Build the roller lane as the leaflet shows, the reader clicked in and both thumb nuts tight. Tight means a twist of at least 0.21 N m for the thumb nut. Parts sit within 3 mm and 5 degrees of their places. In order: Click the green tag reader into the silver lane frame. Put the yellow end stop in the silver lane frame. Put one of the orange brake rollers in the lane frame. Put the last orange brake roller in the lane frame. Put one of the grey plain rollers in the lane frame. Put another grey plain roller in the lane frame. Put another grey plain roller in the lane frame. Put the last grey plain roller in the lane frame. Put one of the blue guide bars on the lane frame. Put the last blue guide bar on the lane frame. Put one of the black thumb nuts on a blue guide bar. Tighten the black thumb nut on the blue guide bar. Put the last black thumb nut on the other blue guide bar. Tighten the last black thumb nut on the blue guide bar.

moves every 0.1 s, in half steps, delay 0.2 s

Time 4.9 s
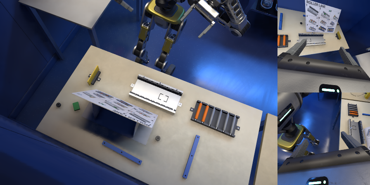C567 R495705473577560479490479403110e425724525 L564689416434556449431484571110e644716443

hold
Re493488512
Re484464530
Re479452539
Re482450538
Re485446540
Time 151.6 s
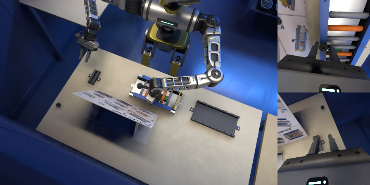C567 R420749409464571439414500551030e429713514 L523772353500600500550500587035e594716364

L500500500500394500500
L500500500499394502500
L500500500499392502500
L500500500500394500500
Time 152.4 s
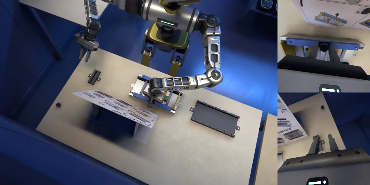C567 R420749409464571439414500551030e429713514 L523772353500600500415500552035e594718364

L500500500500394500500
L500500500500394500500
L500500500500394500500
L500500500501394498500
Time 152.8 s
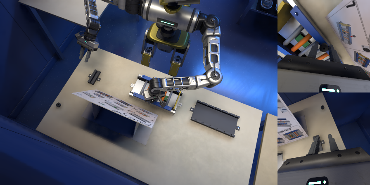C567 R420749409464571439414500551030e429713514 L523772353500600500404500473035e594720365

L500500500500392500500
L500500500500400500500
L500500500500440500500
L500500500500480500500
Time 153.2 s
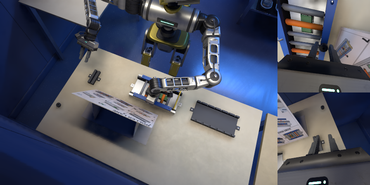C567 R420749409464571439414500551030e429713514 L523772353500600500463500407035e594722365

hold
L500500500500500500500
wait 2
L500498500
L499496502e499488497
Le499488497
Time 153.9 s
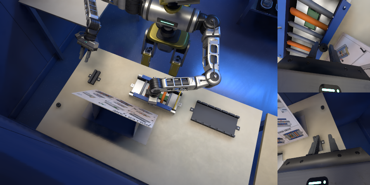C567 R420749409464571439414500551030e429713514 L523772353500600500480500402035e594723365

hold
hold
L501500498500500500465
hold
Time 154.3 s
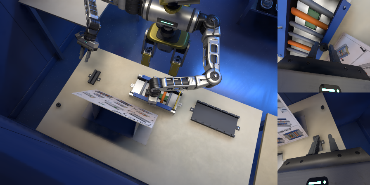C567 R420749409464571439414500551030e429713514 L522771353500600500480500402035e594721365

hold
hold
L500502500500508500500
L500502500500546500500
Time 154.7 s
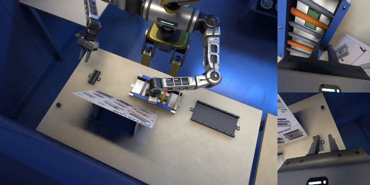C567 R420749409464571439414500551030e429713514 L523771353500600500480500402027e594721365

L500502500500586500500
L500502500500602500500
L500502500500606500500
L502502501500606500500
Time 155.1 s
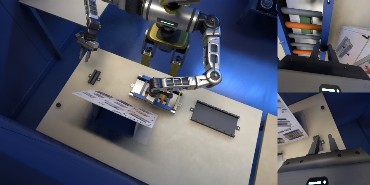C567 R420749409464571439414500551030e429713514 L522771353500600500440500420027e594721365

L502502501500606500500
L502502501500608500500
L502502501500608500500
L502502501500606500500
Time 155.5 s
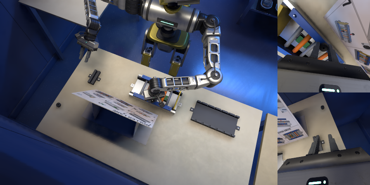C567 R420749409464571439414500551030e429713514 L522771353500600500401500489027e594719365

L502502501500606500500
L502502501501606498500
L502502501501606498500
L503502499500608500500
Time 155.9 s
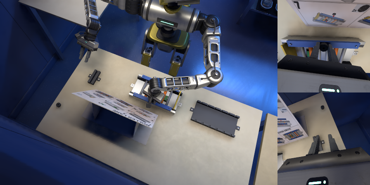C567 R420749409464571439414500551030e429713514 L522771353500600500418500557027e594718364

L503502499500608500500
L503502499500606500500
L503502499500606500500
L503502499500606500500
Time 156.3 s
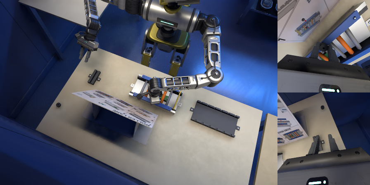C567 R420749409464571439414500551030e429713514 L522772353500600500496500600027e594716364

L503502499500606500500
L503502499500606500500
L503502499500608500500
L503502499500608500500
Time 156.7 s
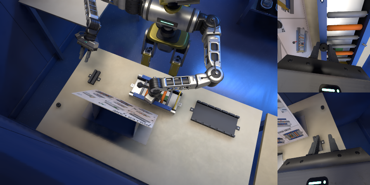C567 R420749409464571439414500551030e429713514 L522772353500600500570500571027e594715364

L503502499500606500500
L503502499500606500500
L501502498500606500500
L501502498500606500500
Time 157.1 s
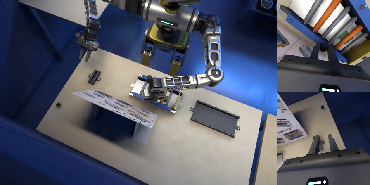C567 R420749409464571439414500551030e429713514 L522772353500600500600500497027e594714364

L501502498500608500500
L501502498500608500500
L501502498500598500514
L501502498500560500508
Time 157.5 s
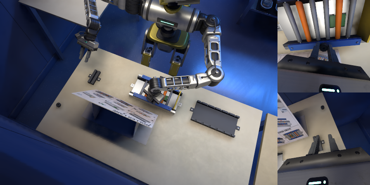C567 R420749409464571439414500551030e429713514 L522772353500600500566500425027e594714364

L500500500500522500500
hold
L500498500500492500500
L500500500500454500500
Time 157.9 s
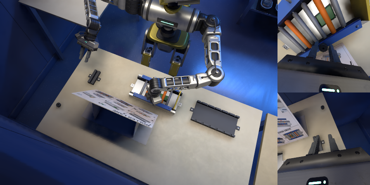C567 R420749409464571439414500551030e429713514 L523772353500600500533500406035e594713364

L500500500500414500500
L500500500500396500500
L500500500500392500500
L500500500500392500500
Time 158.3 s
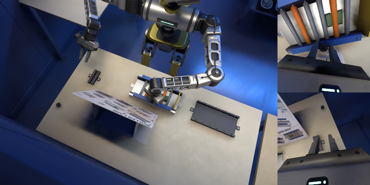C567 R420749409464571439414500551030e429713514 L523772353500600500571500429035e594714364

L500500500500394500500
L500500500500394500500
L500500500500394500500
L500500500500394500500
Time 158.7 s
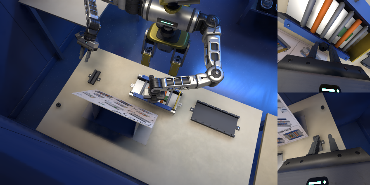C567 R420749409464571439414500551030e429713514 L523772353500600500600500504035e594715364

L500500500498392499500
L500500500498392499500
L499500502499394502500
L500500500499394502500
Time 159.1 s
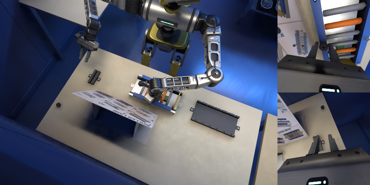C567 R420749409464571439414500551030e429713514 L523772353501600500565500576035e594716364

L500500500500394500500
L500500500500392500500
L498500499500392500500e500498500
L500500500500394500500
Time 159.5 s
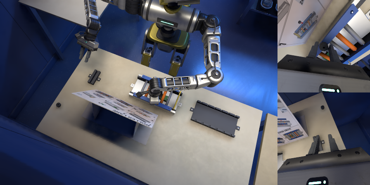C567 R420749409464571439414500551030e429713514 L523772353500600500489500599035e594717364

L500500500500394500500
L500500500500394500500
L500500500500394500500
L500500500500392500500
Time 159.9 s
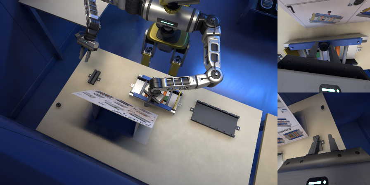C567 R420749409464571439414500551030e429713514 L523772353500600500420500560035e594717364

L500500500500392500500
L500500500500394500500
L500500500500394500500
L500500500500394500500
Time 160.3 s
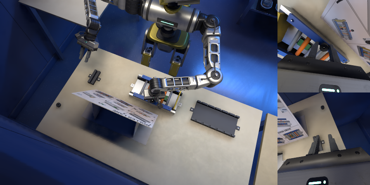C567 R420749409464571439414500551030e429713514 L523772353500600500402500482035e594719364

L500500500500394500500
L500500500501392498500
L500500500501400498500
L500500500500440500500
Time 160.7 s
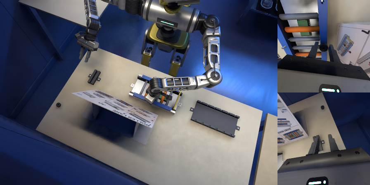C567 R420749409464571439414500551030e429713514 L523772353500600500446500416035e594721365

L500500500500480500500
hold
hold
L500500500500500500465
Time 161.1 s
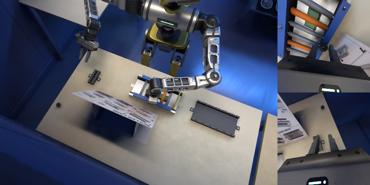C567 R420749409464571439414500551030e429713514 L523772353500600500481500402035e594722365

hold
hold
hold
L500500500498508499500
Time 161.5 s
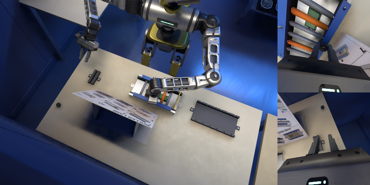C567 R420749409464571439414500551030e429713514 L523772353500600501481501402027e593722365

L500500500500546500500
L500500500500586500500
L500500500500604500500
L500500500500606500500
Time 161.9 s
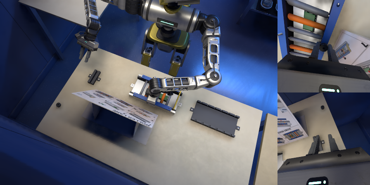C567 R420749409464571439414500551030e429713514 L523772353500600500458500409027e593722365

L500500500500606500500
L502500501500608500500
L502500501500608500500
L502500501500606500500
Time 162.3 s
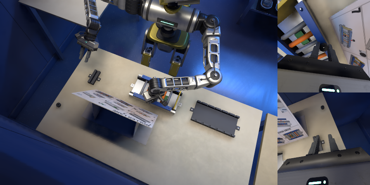C567 R420749409464571439414500551030e429713514 L522772353500600500405500469027e593720365

L502500501500606500500
L502500501500608500500
L502500501500608500500
L504500502501606498500
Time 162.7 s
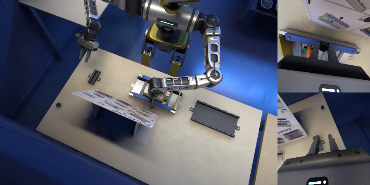C567 R420749409464571439414500551030e429713514 L522772353500600500408500539027e594718364

L504500502501606498500
L504500500501606498500
L504500500501606498500
L504500500501608498500
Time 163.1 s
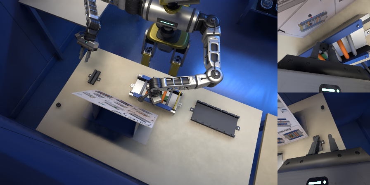C567 R420749409464571439414500551030e429713514 L522772353500600500476500597027e594717364

L504500500501608498500
L503500499501606498500
L504500497501606498500
L504500497500606500500
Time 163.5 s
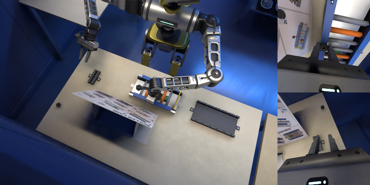C567 R420749409464571439414500551030e429713514 L522772353500600500555500584027e594716364

L504500497500606500500
L504500497500606500500
L504500497498606499500
L502500496498608499500
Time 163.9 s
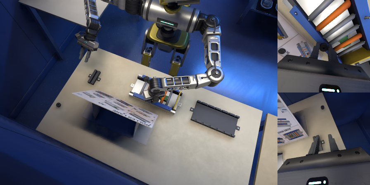C567 R420749409464571439414500551030e429713514 L522772353500600500596500527026e594715364

L502500496500608500500
L501500498500606500500
L501500498500606500500
L501500498500600500515
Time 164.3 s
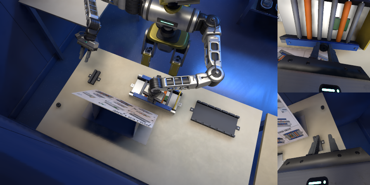C567 R420749409464571439414500551030e429713514 L523772353500600500580500440026e594714364

L501500498500562500509
hold
hold
L500500500500492500500
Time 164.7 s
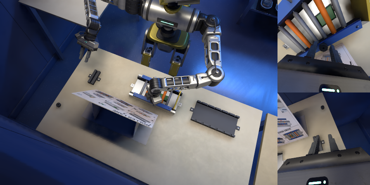C567 R420749409464571439414500551030e429713514 L523772353500600500535500406041e594714364

L500500500500456500500
L500500500500418500500
L500500500500402500500
L500500500500400500500
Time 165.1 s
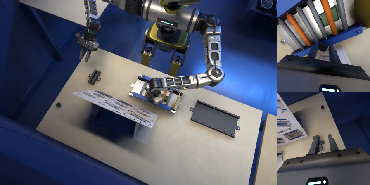C567 R420749409464571439414500551030e429713514 L523772353500600500555500416035e594714364

L500500500500398500500
L500500500500398500500
L499500502500400500500
L499500502500400500500
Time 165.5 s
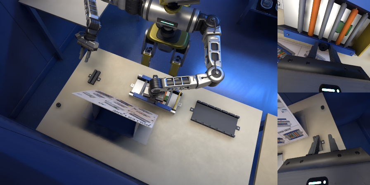C567 R420749409464571439414500551030e429713514 L523772353500600500598500478035e594715364

L500500500500398500500
L500500500500398500500
L500500500500398500500
L500498500500398500500e498494499
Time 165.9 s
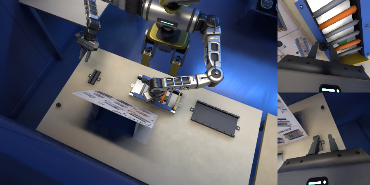C567 R420749409464571439414500551030e429713514 L523772353500600500585500553035e594716364

L500500500500400500500
L500500500500400500500
L500500500500398500500
L500500500498398499500
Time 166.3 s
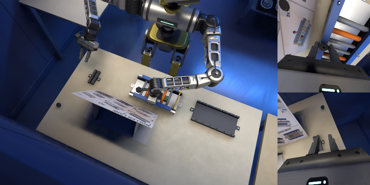C567 R420749409464571439414500551030e429713514 L523772353500600500533500595035e594715364

L500500500498398499500
L500500500500400500500
L500500500500400500500
L500500500500398500500
